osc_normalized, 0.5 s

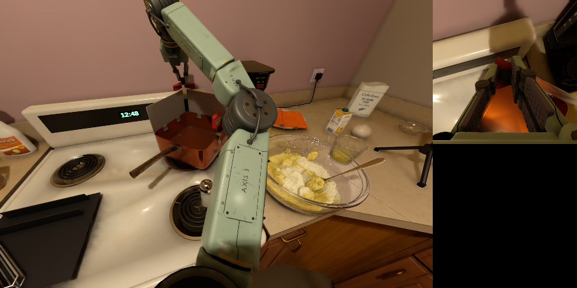R 902 -86 1202, 55 -15 -82, -27 -96 0, 19. Base. Camera 239 -26 1360, 75 -23 -62, -30 -95 0

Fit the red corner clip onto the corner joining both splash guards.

[0.060, -0.028, -0.001, 0.003, 0.004, -0.077, 1.00, 0.000, 0.000, 0.000]
